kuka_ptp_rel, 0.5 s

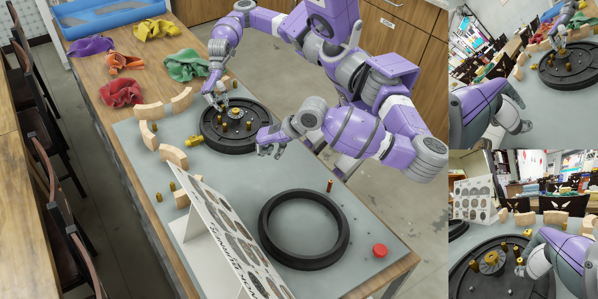R joints 92 82 -57 128 92 -42 48, 462 -168 78, -13 62 -77, 99 15 -5, 5, tips 18 32 124, 17 58 126, 7 45 63, -10 43 56. L joints 135 67 -81 122 95 -67 12, 482 168 146, 0 0 -100, -70 71 0, 15, tips 15 -26 125, 16 -68 125, 7 -43 74, -10 -40 66. Torso joints 257. Base. Camera 934 775 967, -31 -62 -73, -87 49 -4

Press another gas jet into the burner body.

R: PTP_REL {A1 -0.24, A2 -0.08, A3 0.02, A4 -0.01, A5 -0.24, A6 0.13, A7 0.06}
R: GRIP(0.0)
L: GRIP(15.1)
